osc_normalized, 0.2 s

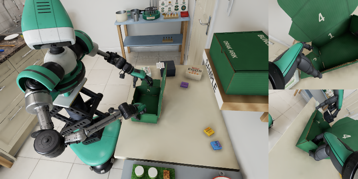R 521 -118 46, 19 3 -98, 7 100 4, 18, tips 17 32 123, 23 65 124, 7 64 125, -10 43 55, -22 42 51. L 506 100 95, 10 2 -99, -99 -11 -11, 96, tips 15 12 123, 24 -104 125, 7 -107 125, -10 -41 66, -22 -39 59. Base. Camera 681 -636 784, -23 69 -69, 97 20 -11

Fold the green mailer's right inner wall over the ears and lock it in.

[0.000, 0.000, 0.000, 0.000, 0.000, 0.000, 0.94, 0.000, 0.000, 0.000, 0.000, 0.000, 0.000, 0.000, 0.000, 0.000, 0.000, 0.000, 0.000, 0.000, 0.000, 0.000, -0.008, -0.002, -0.041, 0.001, 0.000, -0.005, -1.00, 0.000, 0.000, 0.000, 0.000, 0.000, 0.000, 0.000, 0.000, 0.000, 0.000, 0.000, 0.000, 0.000, 0.000, 0.000, 0.000, 0.000, 0.000]
